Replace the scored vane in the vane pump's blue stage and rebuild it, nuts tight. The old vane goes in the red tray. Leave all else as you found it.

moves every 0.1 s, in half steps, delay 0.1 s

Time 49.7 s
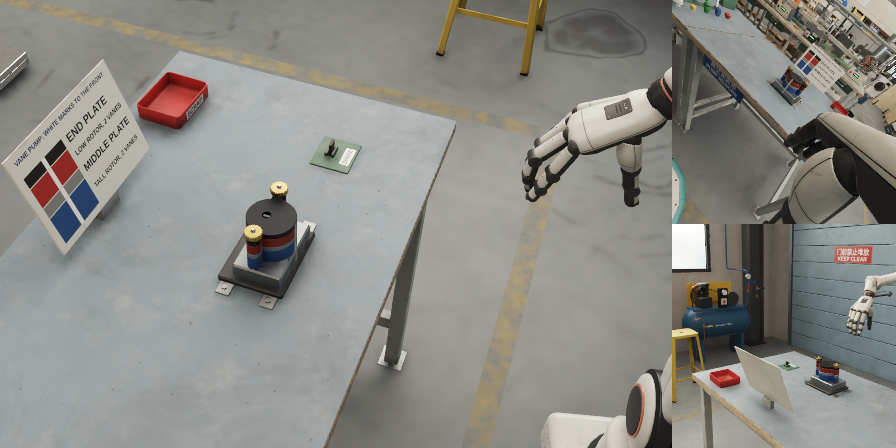C547 R612736493500600500400500508136t521485675i530648677m506649678r482650673l460647646e626652396

hold
E495511
E483536
E468566
E457587
E457588
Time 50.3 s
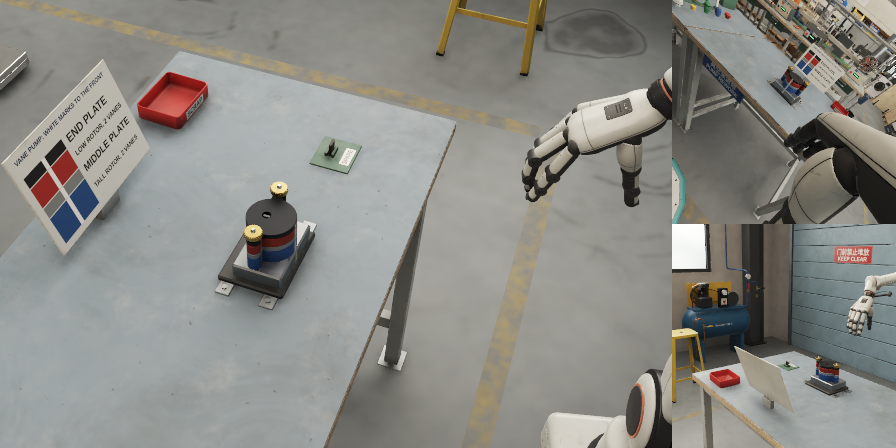C547 R612736493500600500400500508136t521485675i530648677m506649678r482650673l460647646e626652396

E467566
R499500498
hold
hold
hold
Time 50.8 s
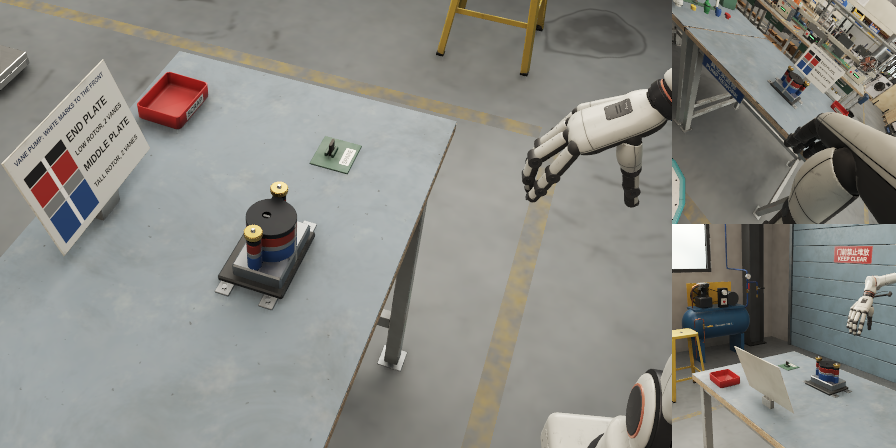C547 R612736493500600500400500508136t521485675i530648677m506649678r482650673l460647646e626652396

hold
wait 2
B500497500
B501490500
B502479500
R499500503 B504469500
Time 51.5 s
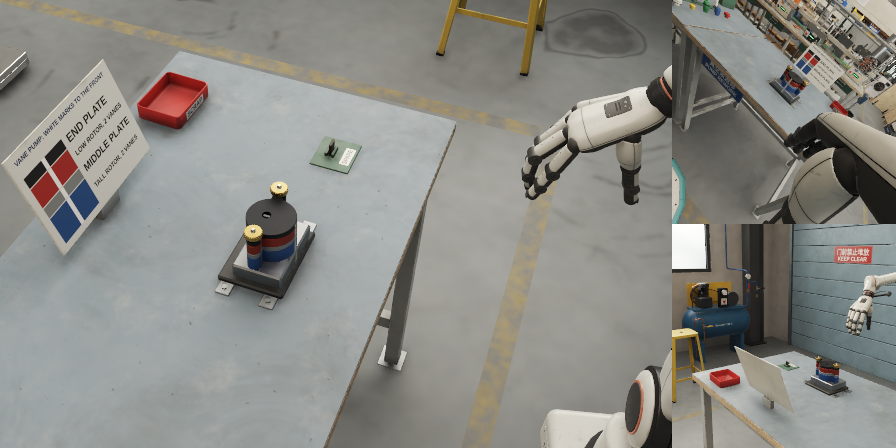C547 R612736496500600500400500508136t521485675i530648677m506649678r482650673l460647646e626652398

B505459501
B505452501
R499500503 B505445500
B506440500
B507436501
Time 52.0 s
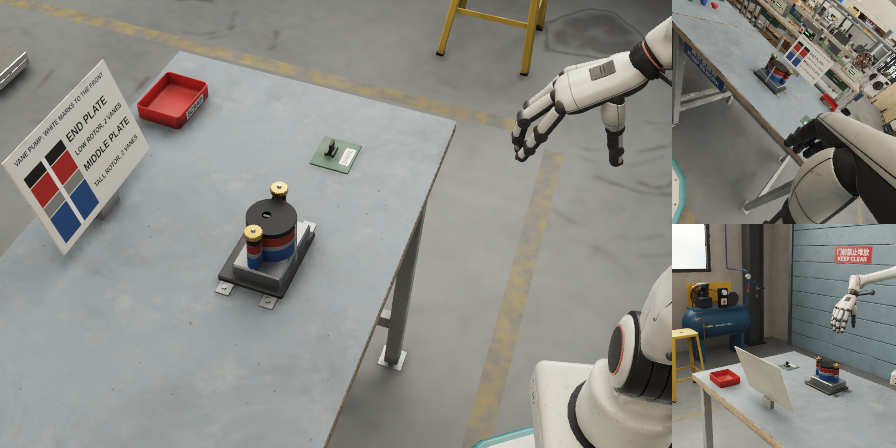C547 R612736521500600500400500508136t521485675i530648677m506649678r482650673l460647646e626652421

B507434501
B507433501
B507435500
B506438500
B506442501
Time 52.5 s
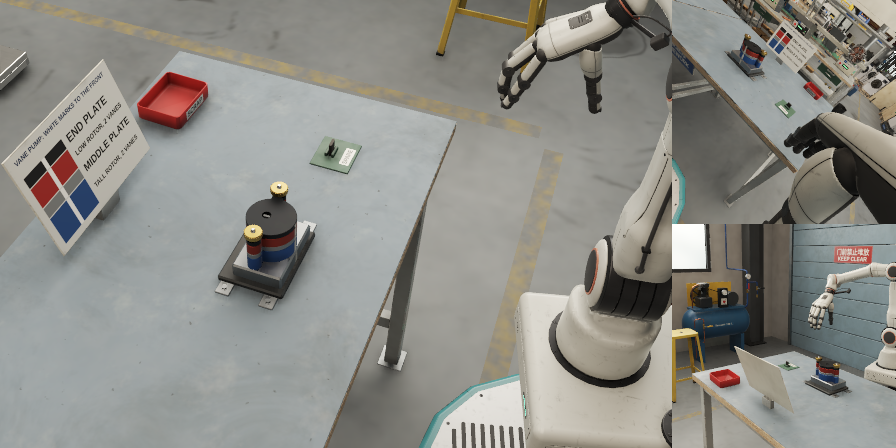C547 R610736558500600500400500508136t521485675i530648677m506649678r482650673l460647646e624652458

B506447501
B505454500
B504462500
B503473501
B502482501
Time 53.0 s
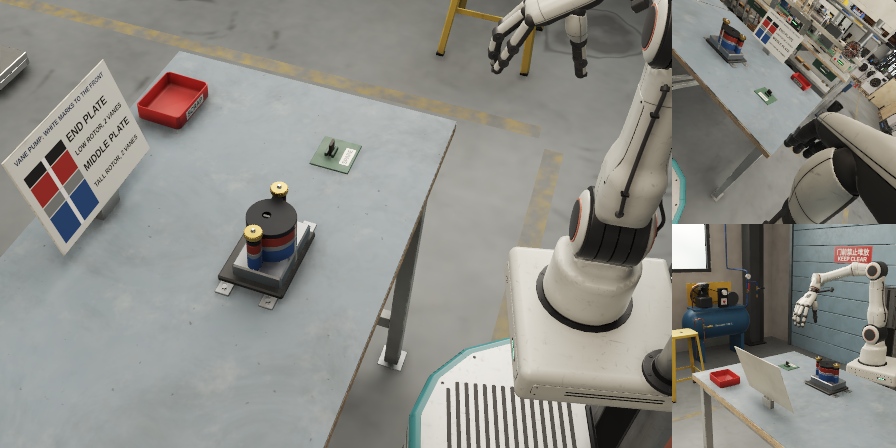C547 R609736584500600499400500507136t521485675i530648677m506649678r482650673l460647646e624652485

hold
hold
hold
hold
hold
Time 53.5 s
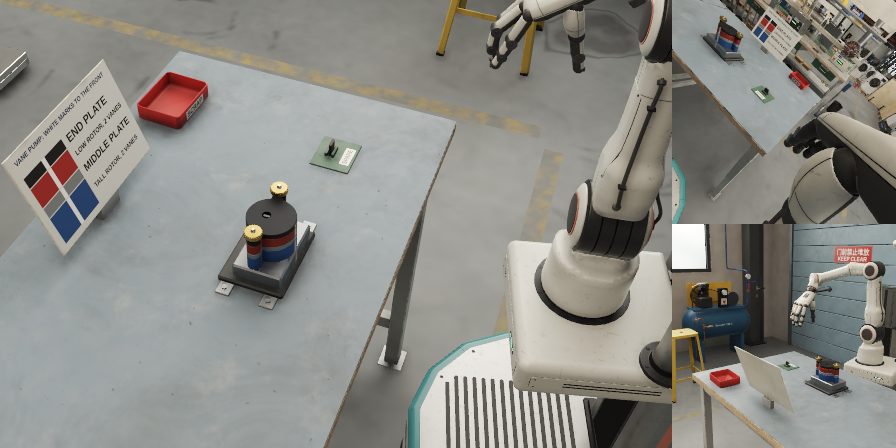C547 R609736586500600500400500507136t521485675i530648677m506649678r482650673l460647646e624652489

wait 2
Rm500499500
Ri498500500m500483501r500491501l500499501
Ri495500500m500438481r500454496l502475509
Ri493500499m502420447r502415462l507431500
Ri494500499m503442437r503426433l510414462
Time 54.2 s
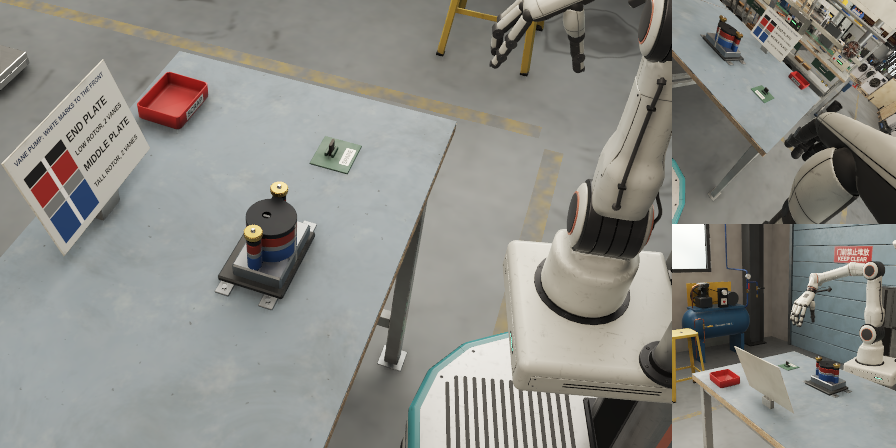C547 R609736586500600500400500507128t521485675i527648677m505620676r482631674l461639650e624652489

Rm502478456r503464432l506444435
Rm501495483r501493463l502483445
Rm501499491r501499488l501500479
Rr500500497l501500497
Rt500501500i500495501r500500498l501500496
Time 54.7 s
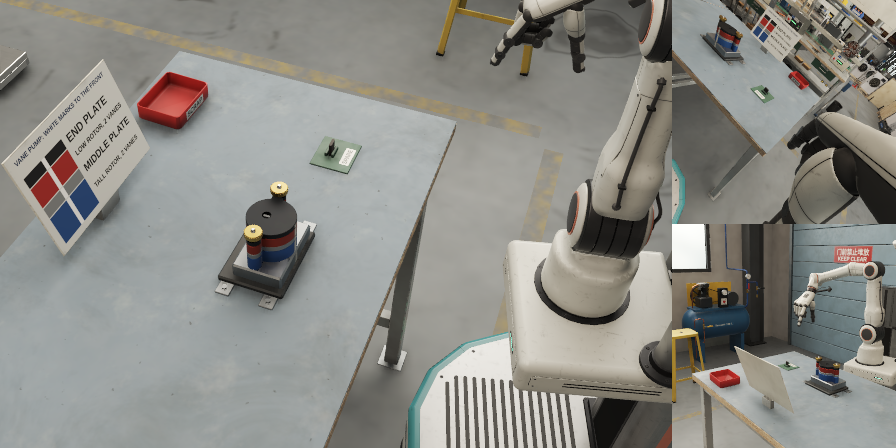C547 R609736586500600500400500507099t521484675i522648676m509561609r486557596l469555589e624652489

R484496498500504500500t500506501i500486502
R462492497500508500500t500511502i500482502r500500499
R433488496500512500500t500515501i500485501l500500499
R409484495500518500500t500513500i500488500
R397482494502520499500t500510500i500489500
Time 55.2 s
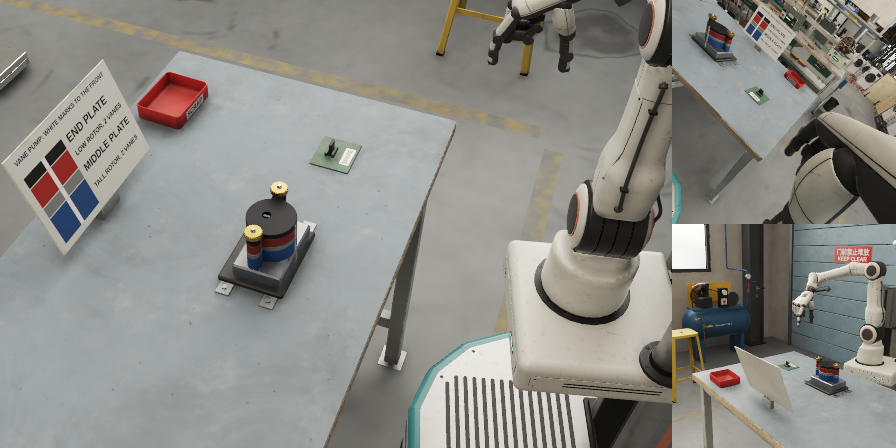C547 R601735586500600499401500513078t522496677i522629678m509562606r486557594l470555585e623652486

R392478492503522501500t500510500i500489500
R392480492503522503500t500511500i500488500
R392480492503522503500t500510500i500488500
R390480486502524504500t500510500i500488500
R391480479502524504500t500510500i500489500
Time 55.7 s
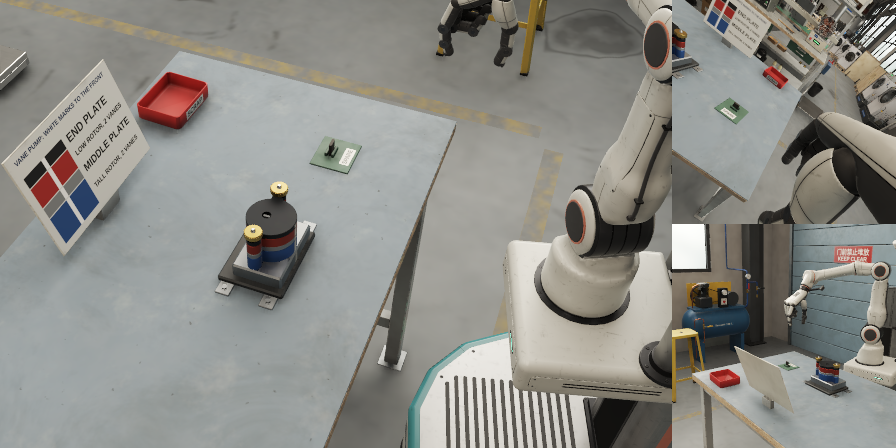C547 R573730585502600499405502533051t522514677i522610678m509562606r486557594l470555585e624652479

R397484472503524503500t500510500i500495500
R396484464503524503500t500510500i500497500
R403486456503524503500t500506500i500498500
R410488451503524503500t500513498i501484497m500500497r500501498l501500498
R416490445502522504500t500502500i500499500m500501500r500501500l501500500
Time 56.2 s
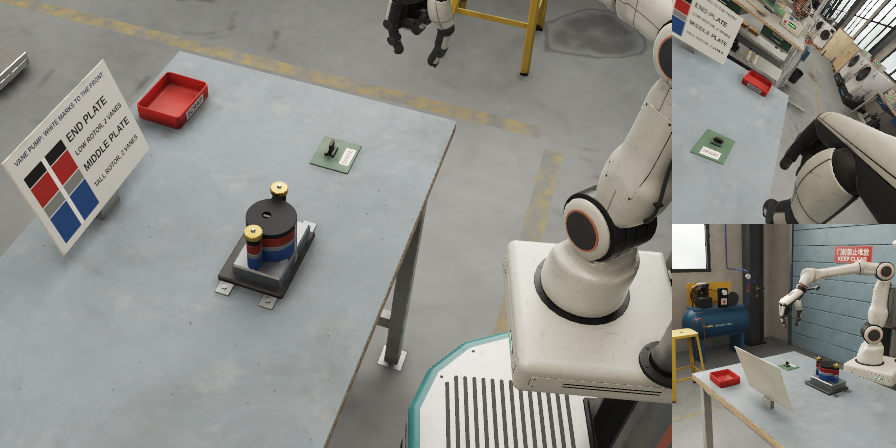C547 R544726577502600499415502553031t522528677i522600678m509561606r486557594l470555585e627653476

R420490440502520504500t499502500i499504500m500500501
R425492436502518504500t500499501r500500501l500500501
R430494432501518502500
R436498427501518502500
R442500425499518503500
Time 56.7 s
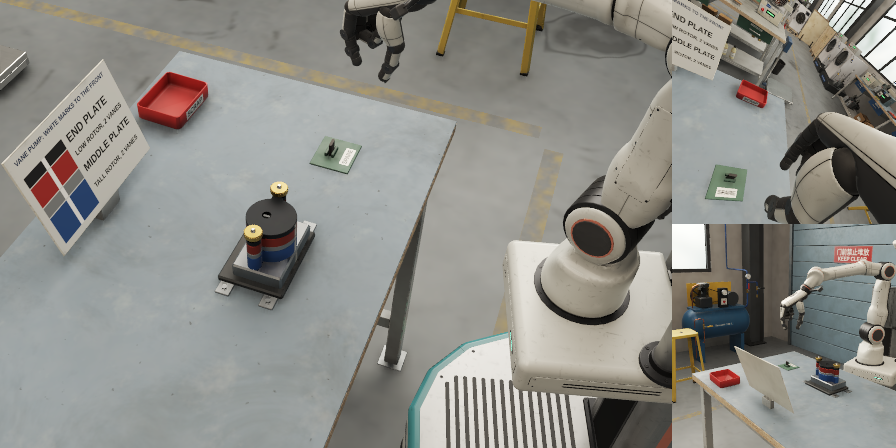C547 R523724560501600500427501569026t521533677i521600678m509562606r486557594l470555585e631653477

R444500420499518503500
R447498421498518501500
R448500420498518501500
R448502420498518501500
R448502418498516501500
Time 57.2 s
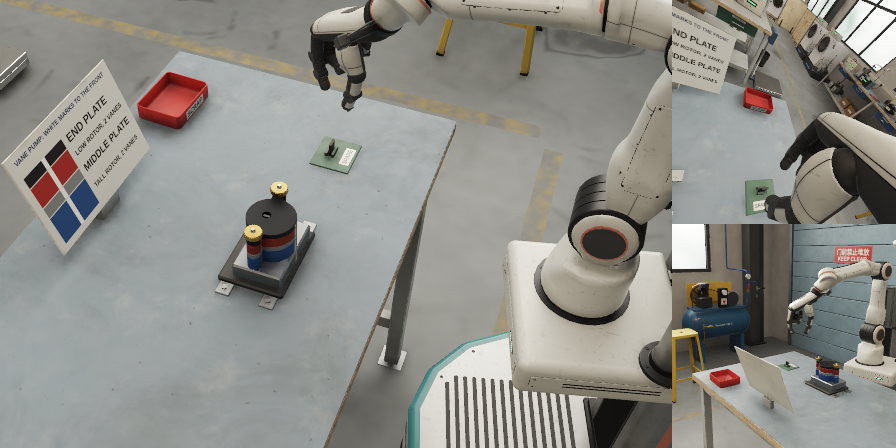C547 R508724539500600501440500580026t522534677i521600678m509562606r486557594l470555585e629652482

R448502418498516501500
R453504425498516501500
R458508431497514499500
R466512445497510499500
R476510464498506501500
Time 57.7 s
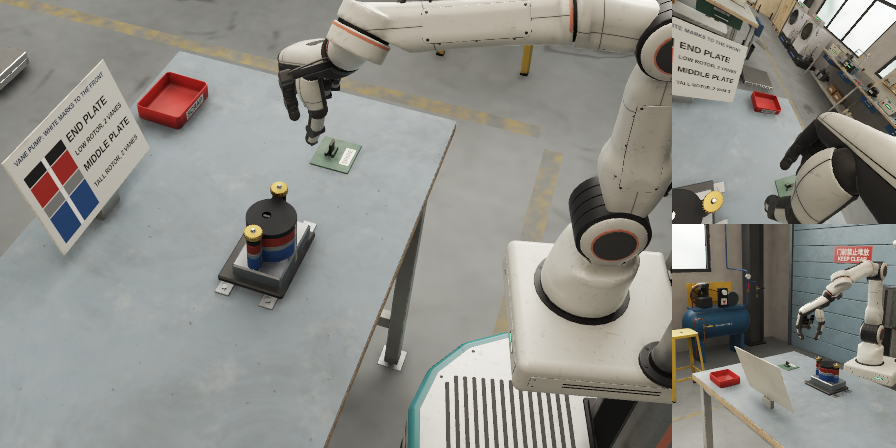C547 R494725518500600501454499589025t522534677i521600678m509562606r486557594l470555585e617652484

R486508478
R490508481
R490510481
R488510481
R488510481
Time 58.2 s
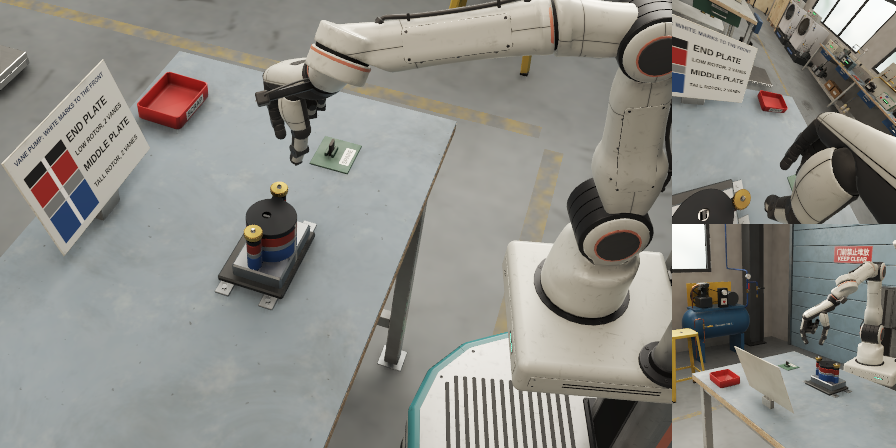C547 R489728510500600501456500590026t522534677i521600678m509562606r486557594l470555585e611653484

R490510481
R490512482
R490512482
R493508490
R498502496
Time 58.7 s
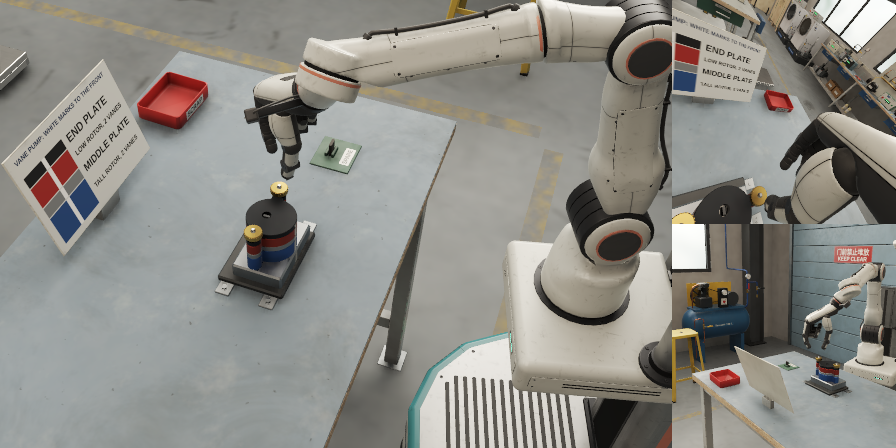C547 R485732505500600500456500590026t522534677i521600678m509562606r486557594l470555585e607653483

hold
hold
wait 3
R503498503
hold
hold
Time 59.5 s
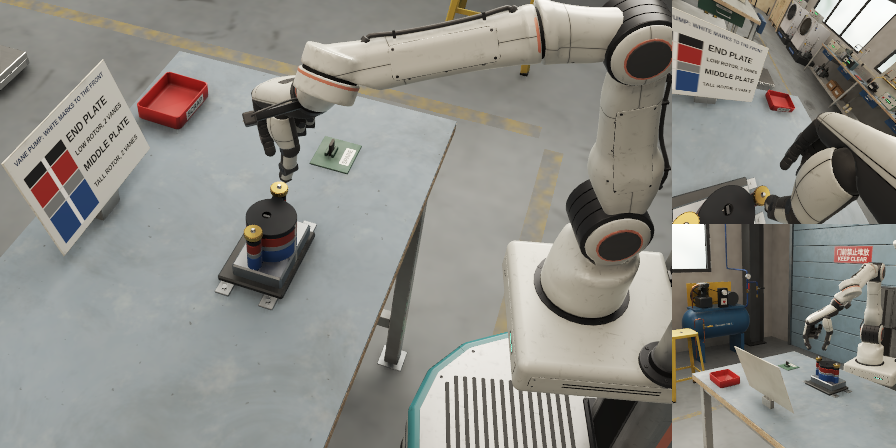C547 R485732504500600500456500590026t522534677i521600678m509562606r486557594l470555585e607653483

hold
R504500498
R503504497
R502508495
R502510495
R503510497
R503508497
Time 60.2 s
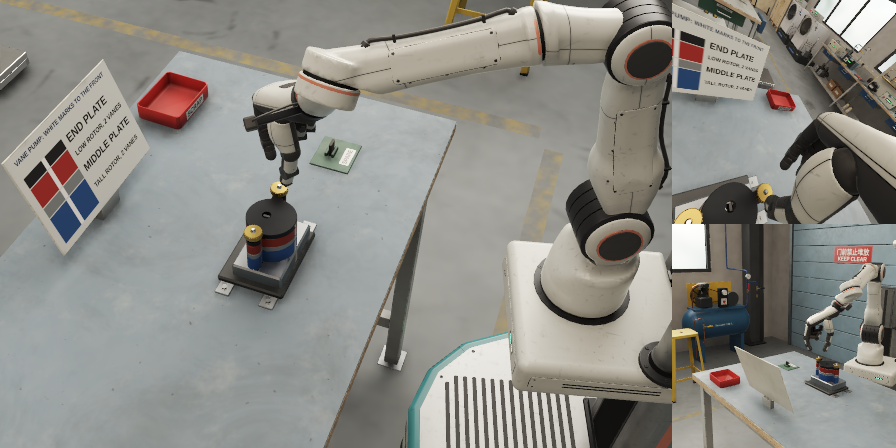C547 R485734503500600500456500590026t522534677i521600678m509562606r486557594l470555585e607653483

R503508497
R502508495
R502510495500502500500
R503510497
R503508497
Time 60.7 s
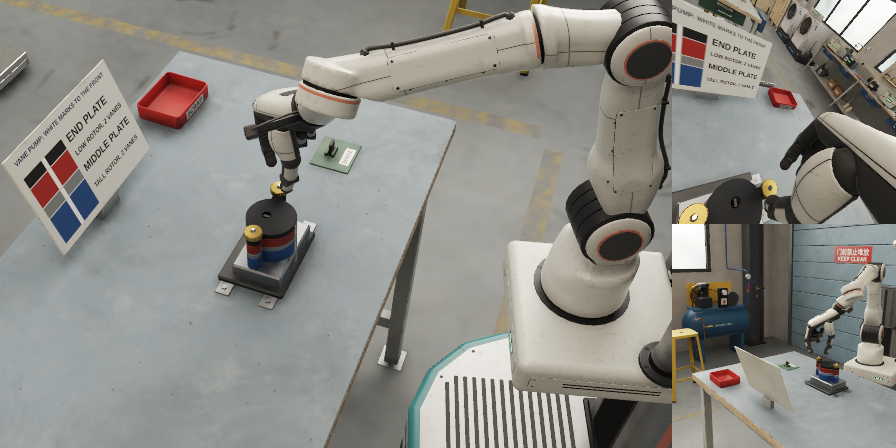C547 R486737502500600500457500590026t522534677i521600678m509562606r486557594l470555585e606654483

R501508497
R501510497
R502510499
R503510501
R503510501
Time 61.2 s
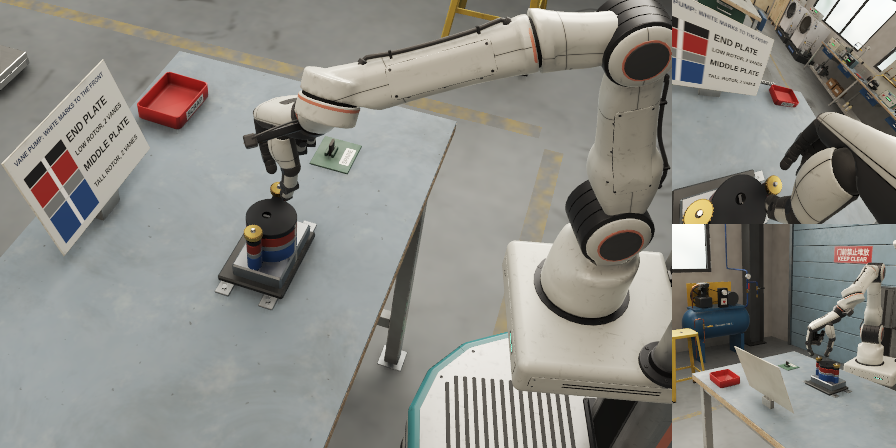C547 R486740501500600500457500590026t522534677i521600678m509562606r486557594l470555585e606654482

R501510502
R501510502
R503510501
R503510501
R503508501
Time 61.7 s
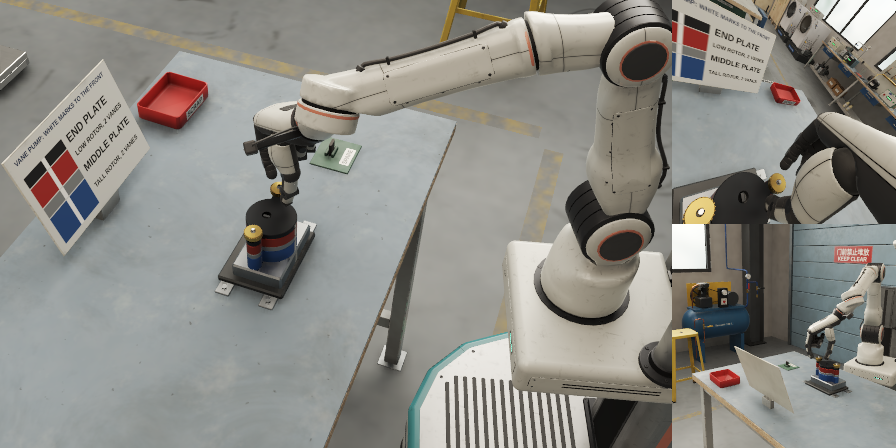C547 R486743501500600500457500590026t522534677i521600678m509562606r486557594l470555585e605654482

R501510502
R501510502
R503498501
hold
hold
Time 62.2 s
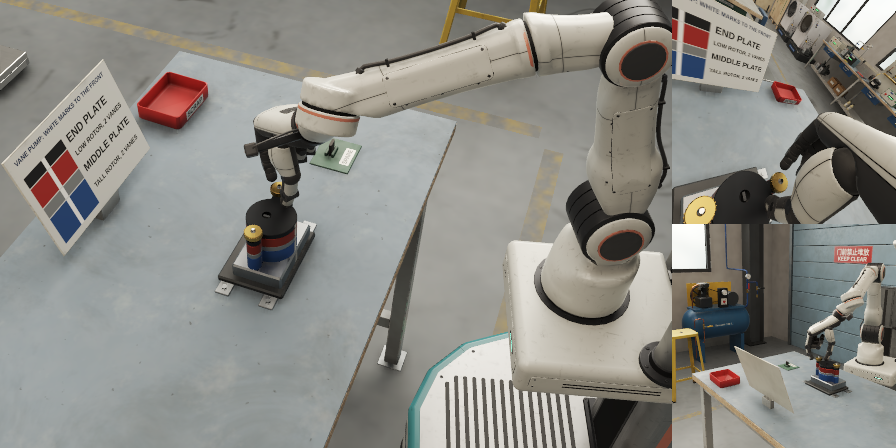C547 R486744501500600500457500590026t522534677i521600678m509562606r486557594l470555585e605654482

hold
hold
hold
R521496508
R535492511
R532492493
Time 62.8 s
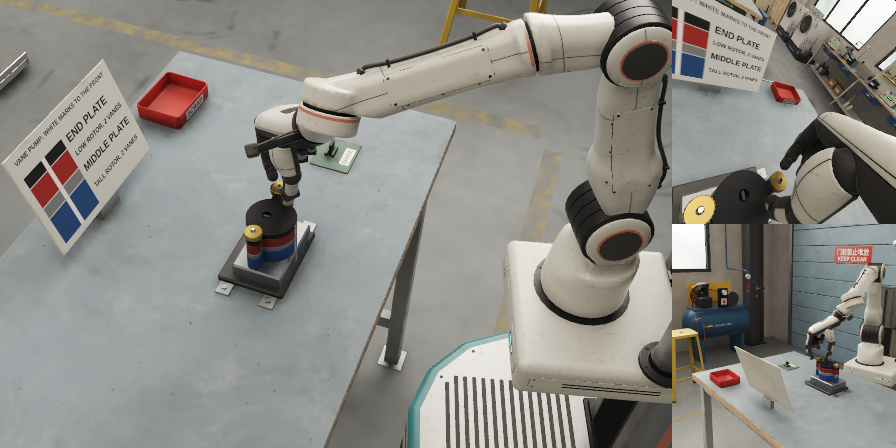C547 R487744502500600500457500590025t522534677i521600678m509562606r486557594l470555585e606654483

R515496470
R496500454499498498500
R480500454
R465500458i502492500
R456504464i503484499
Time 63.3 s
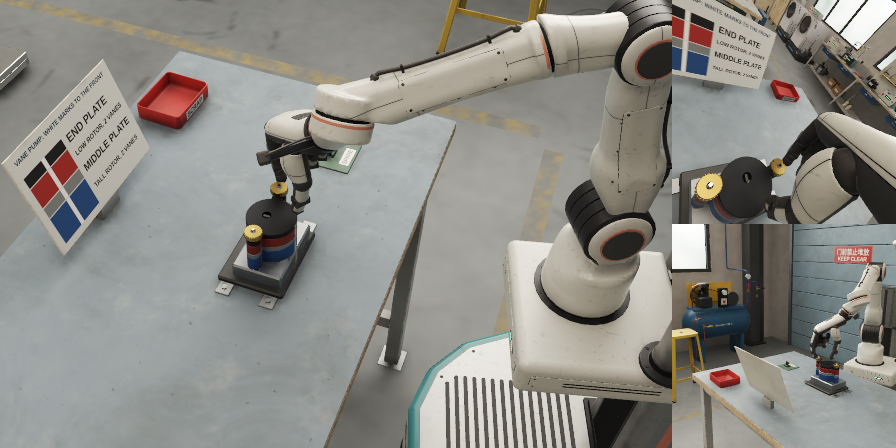C547 R490742496500600501457499590032t522534677i519613679m509562606r486557594l470555585e608653482

R459504491i504478499
R467502525498498501500i502483498
R479498557i500498500
R496498571i499504500
R512498569i499506501
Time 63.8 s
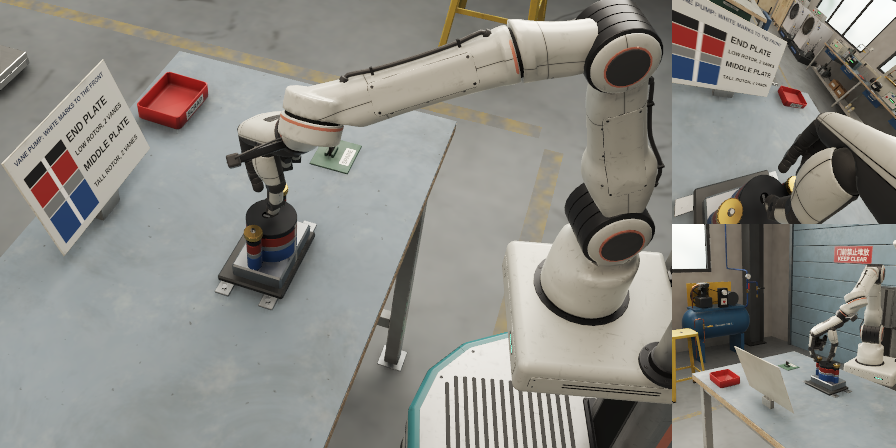C547 R480743497500600500456500590022t522533677i523593677m509561606r486557594l470555585e599655481

R523496555i499504500
R535498542503498501500t497503499
R547500534t490508498
R550502511t487514498
R542504482t489519497
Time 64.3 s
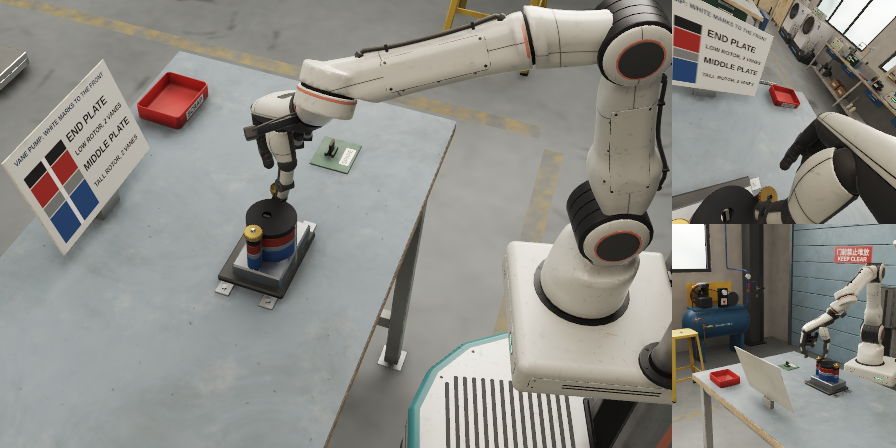C547 R486742509500600499455501589039t528520678i521599678m509561606r486557594l470555585e606653484

R525500446t498507499
R508498431t501499500
R491500434499498498500t503496501
R480500448
R467500458i502494500
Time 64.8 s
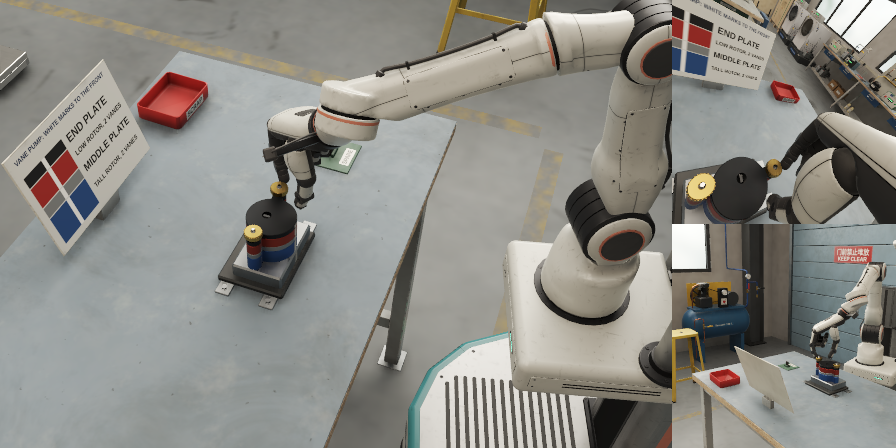C547 R491743498499600501455499589027t520535676i520605678m509561606r486557594l470555585e610653483

R456504464i503485499
R459506491i503480498
R465504526497498499500i502485498
R479498557i500498500
R494498572i499504501
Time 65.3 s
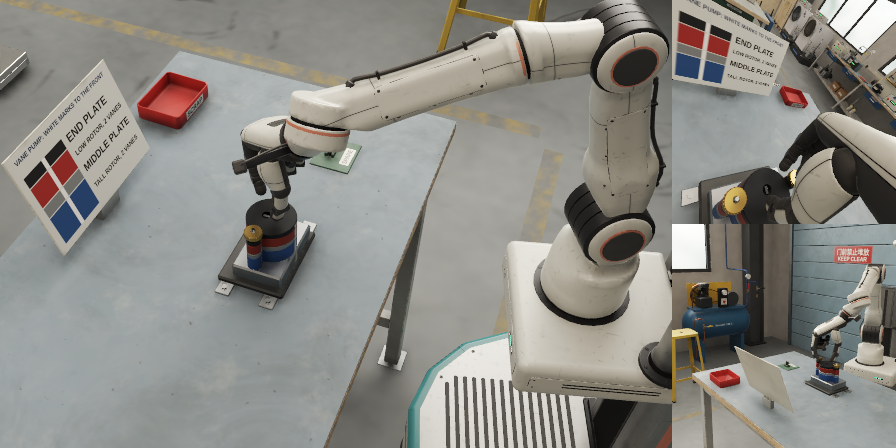C547 R481743493500600500454500589024t521533676i522595677m509561606r486557594l470555585e600655481

R511496567
R523498555
R536498543503498501500
R547500534t491509499
R551504513t488515499
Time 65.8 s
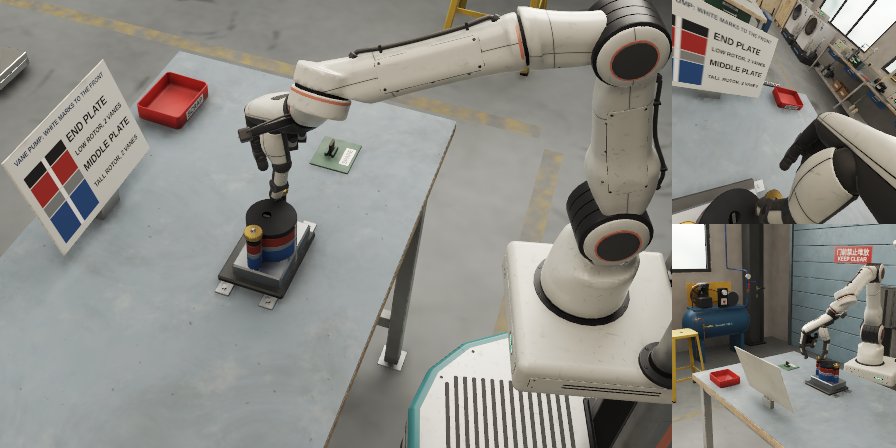C547 R483742507500600499454501589037t532521678i522599678m509561606r486557594l470555585e604654484

R542504482t491518498
R526500448t498506499
R510498431t501499500
R491500434t503496501
R481500445499498498500
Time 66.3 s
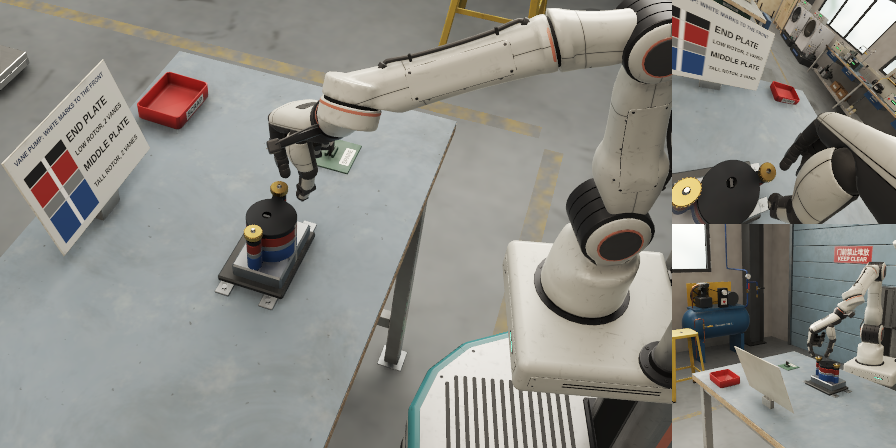C547 R492743501499600500453499588022t519537676i522599678m509561606r486557594l470555585e612653483

R466500456
R458502463i503485499
R459506489i504480498
R465504524i502484498
R476498556i500497500
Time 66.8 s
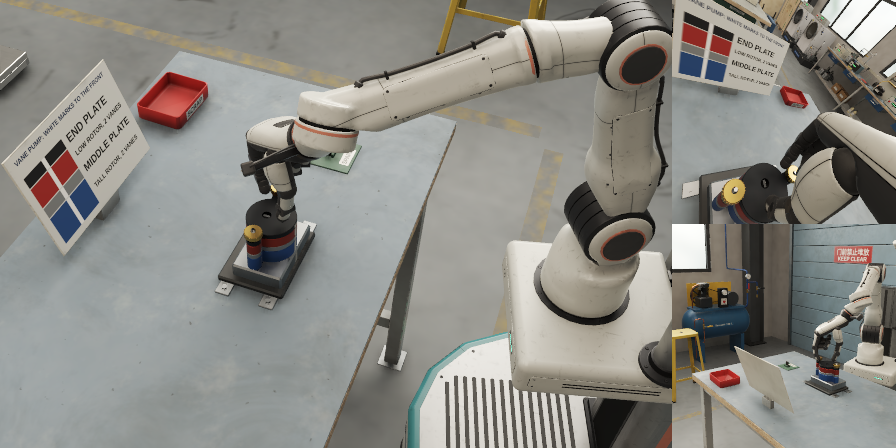C547 R483743492500600501453499588025t521533677i522599678m509561606r486557594l470555585e603654481

R493498570498498501500i499503501
R510498565i499505501
R522496556
R534498544
R545500535t490509498
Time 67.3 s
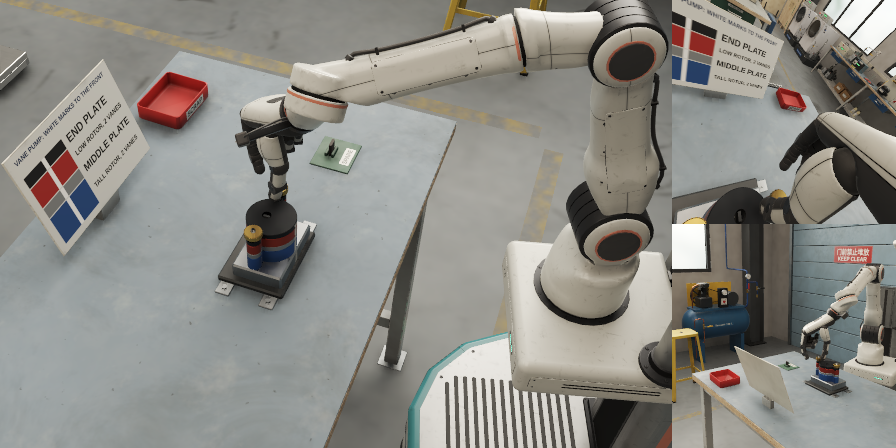C547 R481742506500600499452501588033t530526678i522599678m509561606r486557594l470555585e603654483

R551502513503498501500t487515498
R543502484t490520497
R526500450502498499500t498507499
R511498430t501499500
R495498433t503496501
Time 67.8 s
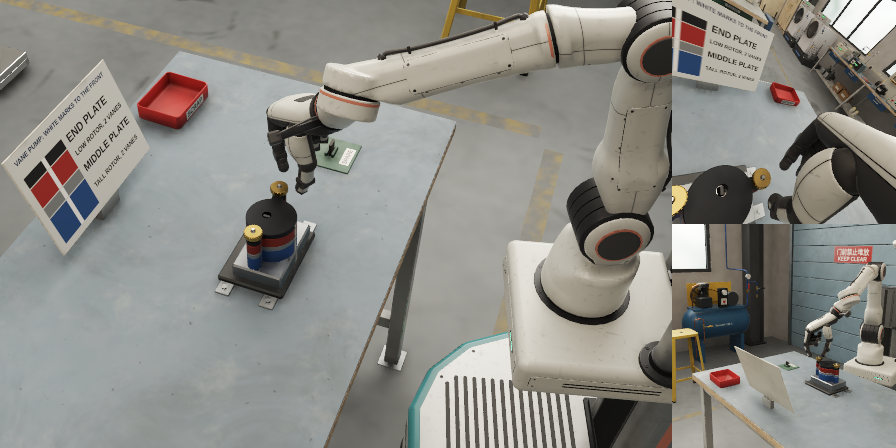C547 R491743505499600500451500587021t518538676i522599678m509561606r486557594l470555585e613653484

R482498447
R468500455
R458502463t501499500i503485498
R459504489497496499500i504479497
R465502524i502483497
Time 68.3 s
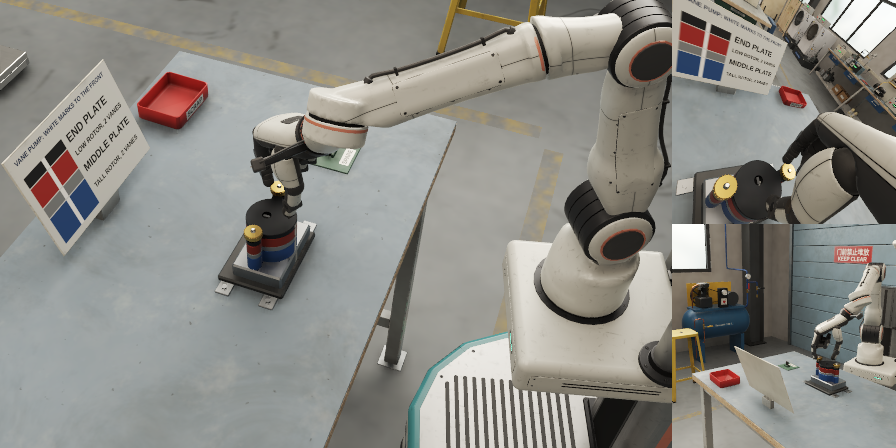C547 R485742492500600501451499587030t521534677i521609679m509561606r486557594l470555585e605654481

R476498556i500498500
R491498571i499504501
R508498566
R522496556i499503501
R534498544
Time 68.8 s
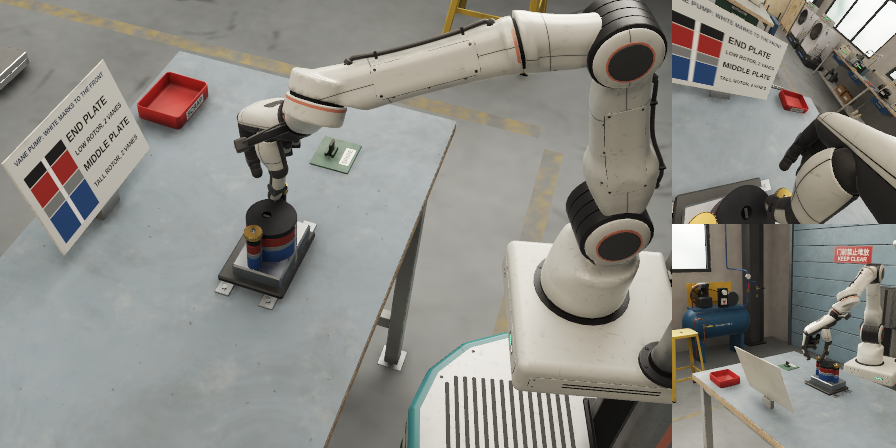C547 R480743504501600499450501587027t524531677i522598677m509561606r486557594l470555585e602654483

R543500536t490508499
R551502513502498499500t487515499
R544506486t489519498
R528502449502498499500t497507499
R512498432t501499500
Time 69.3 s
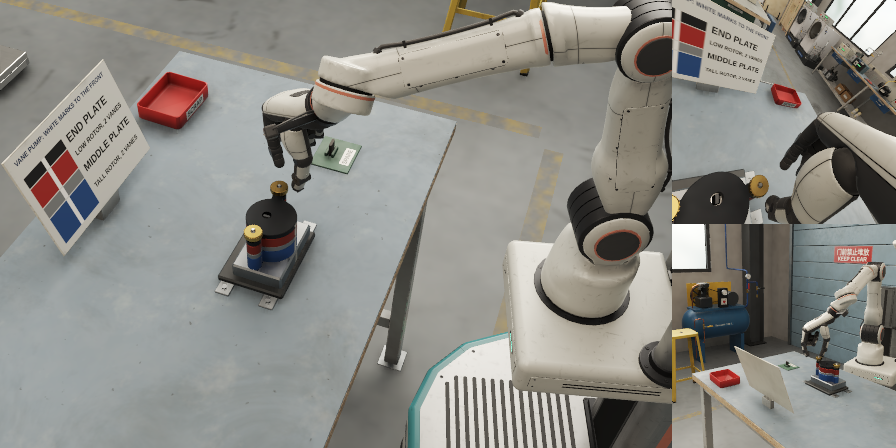C547 R490742508500600499450501587024t519535677i522600678m509561606r486557594l470555585e612653484

R496498434502498499500t504496501
R483500444
R469500452
R463502459i503485499
R476504473i504479498
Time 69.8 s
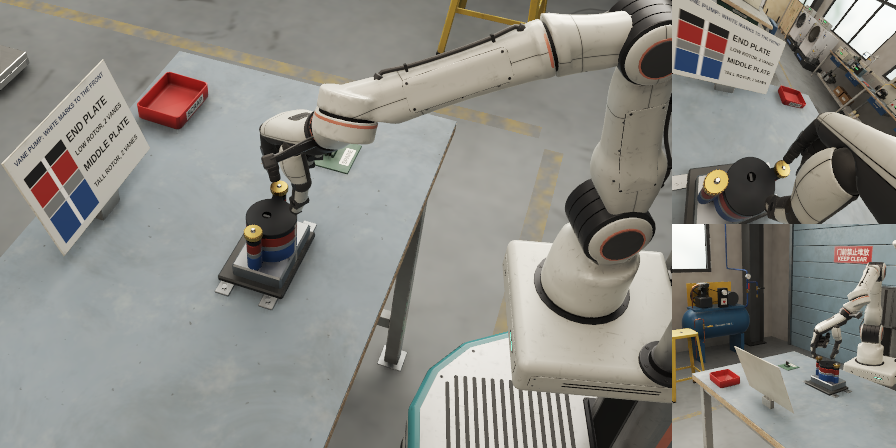C547 R488742494499600501450499586033t521534677i519616679m509561606r486557594l470555585e609653482

Ri502482497
Ri500496499
R503496501i499503501
Ri499506501
hold
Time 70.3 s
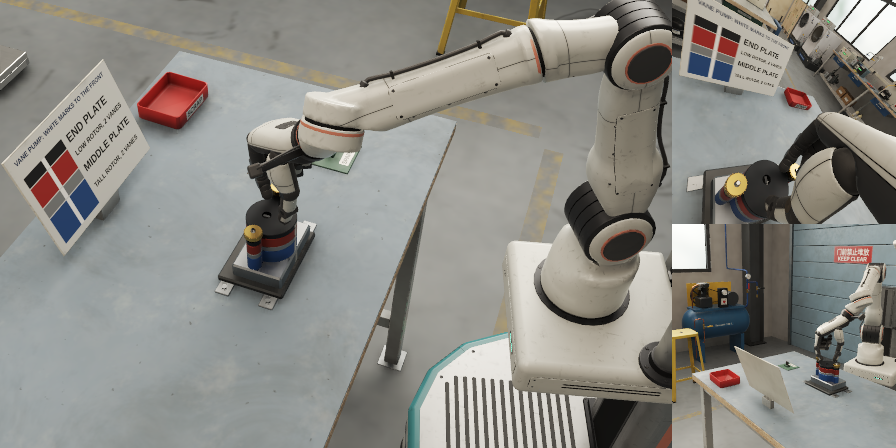C547 R485742490500600500449500586024t522533677i522596677m509561606r486557594l470555585e605654481

R491498510
R476498525
R471498545
R483500562500498500500
R499498568
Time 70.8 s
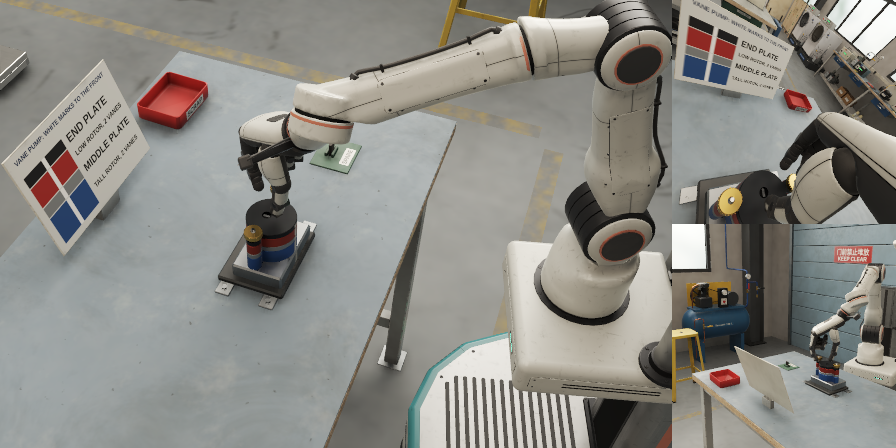C547 R481742495500600500449500586025t522533677i522599678m509561606r486557594l470555585e602655482

R513498562
R527498549
R540500544t494506498
R548502527t488512498
R551502502t487519497
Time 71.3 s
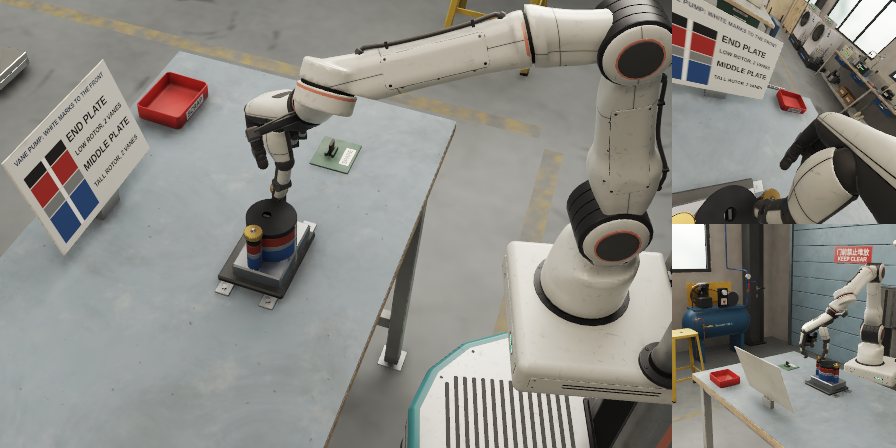C547 R484742508500600499448501586041t532518678i522600678m509561606r486557594l470555585e606654484

R536500467t493516497
R521498437502498499500t499502500
R505498430t502497501
R492500436
R477500451t502497501
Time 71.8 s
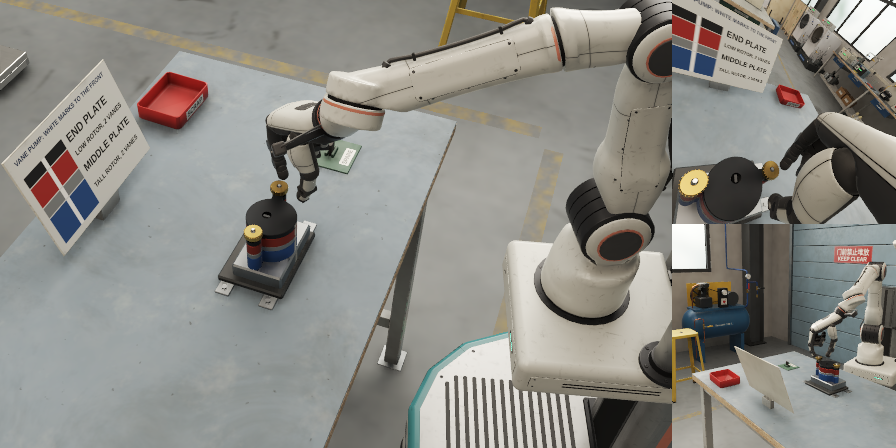C547 R491742499500600501448499585024t519536676i521601678m509561606r486557594l470555585e613653483

R464502457497498499500i502490499
R460506473i503482499
R460506504i502481499
R469500539498498501500i501491499
R482496564i500501500
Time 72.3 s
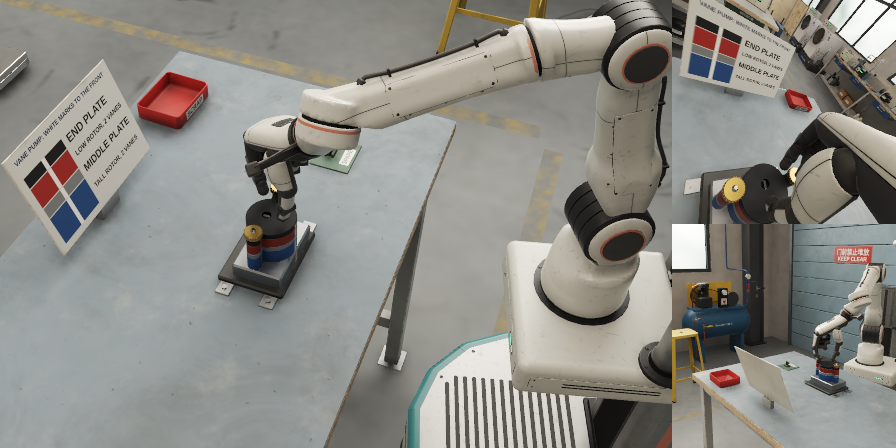C547 R482742492501600501448499585025t521533677i522597678m509561606r486557594l470555585e604654481

R497498571i499504501
R511498563i499504501
R525498548
R540500542501498502500t494507499
R548502527t488512498
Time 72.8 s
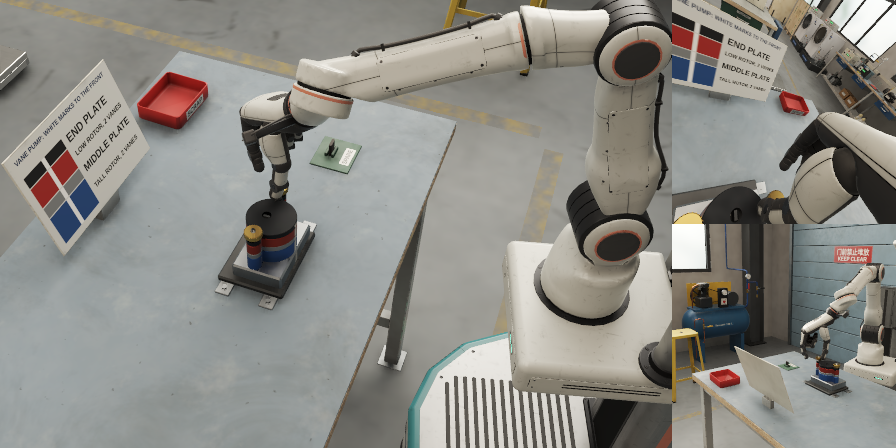C547 R481742507500600499447501585035t532523678i522599679m509561606r486557594l470555585e605654484

R549502503t487519498
R536500467502498499500t494516497
R523498438t500502500
R508498431t502497501
R493500438t503495501
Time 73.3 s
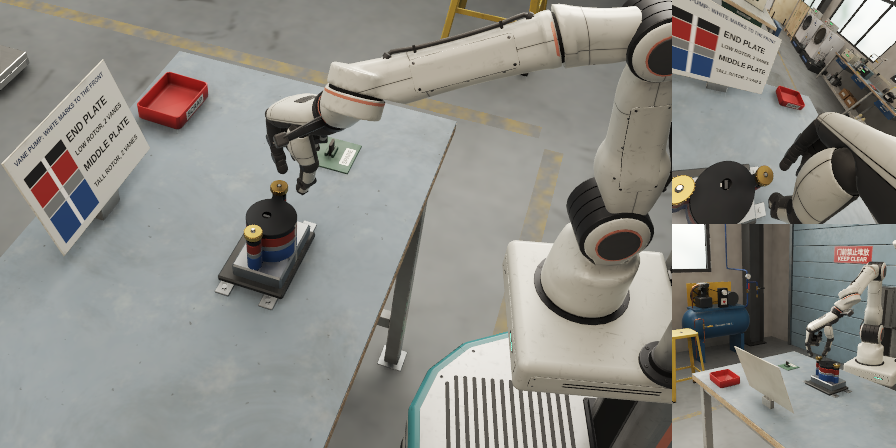C547 R491742503499600500446500584020t518538675i521599679m509561606r486557594l470555585e615652484

R478500448i500500499
R465502454i503490498
R460504472497496499500i504482498
R460504502i503480498
R466500538i500492499
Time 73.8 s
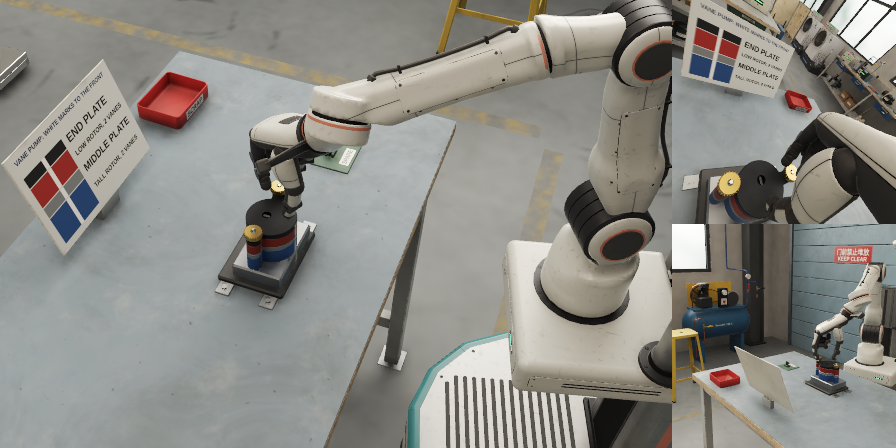C547 R485742491500600501446499584027t521533676i522602678m509561606r486557594l470555585e607653482

R480498565i499501500
R497498571i499504501
R511496561i499504501
R525496548
R538500544t495506499
